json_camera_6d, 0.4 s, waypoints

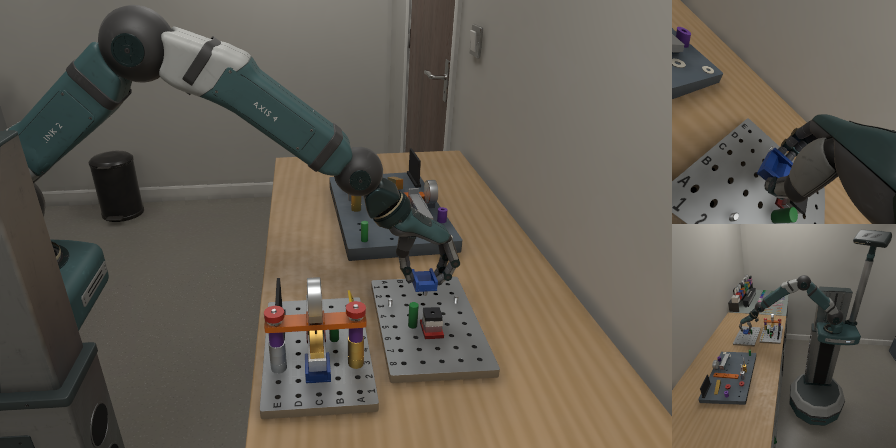R 155 89 927, 4 89 46, 100 -6 3, 33, tips 14 23 124, 21 70 125, 4 71 125. Base. Camera 596, -2 -89 -46
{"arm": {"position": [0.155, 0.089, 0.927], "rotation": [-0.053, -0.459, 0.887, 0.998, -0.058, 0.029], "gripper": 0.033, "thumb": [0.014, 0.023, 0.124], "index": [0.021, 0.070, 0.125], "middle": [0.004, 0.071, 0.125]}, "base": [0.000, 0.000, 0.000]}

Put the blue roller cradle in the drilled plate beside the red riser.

{"arm": {"position": [0.153, 0.088, 0.950], "rotation": [-0.068, -0.468, 0.881, 0.997, -0.074, 0.037], "gripper": 0.018, "thumb": [0.015, 0.043, 0.119], "index": [0.020, 0.058, 0.122], "middle": [0.004, 0.063, 0.123]}, "base": [0.000, 0.000, 0.000]}
